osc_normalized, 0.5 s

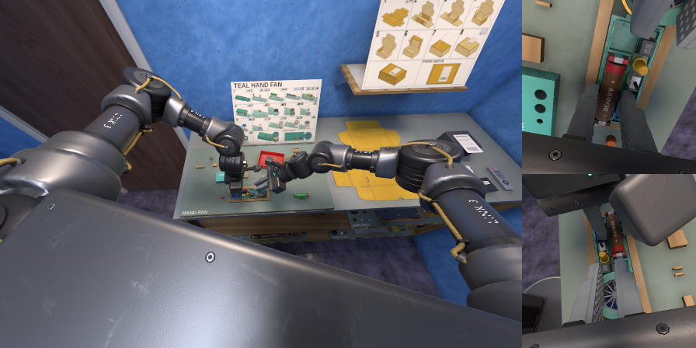R 422 117 93, -23 70 -68, 95 32 1, 13. L 407 197 48, 0 0 -100, -95 -32 0, 22. Base. Head 15 59. Camera 111 17 725, 50 14 -85, 27 -96 0

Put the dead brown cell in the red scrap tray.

[0.019, 0.031, 0.123, 0.066, 0.007, 0.004, 0.76, -0.003, -0.002, 0.081, 0.000, 0.000, 0.000, 0.59, 0.000, 0.000, 0.000, 0.000, 0.000]
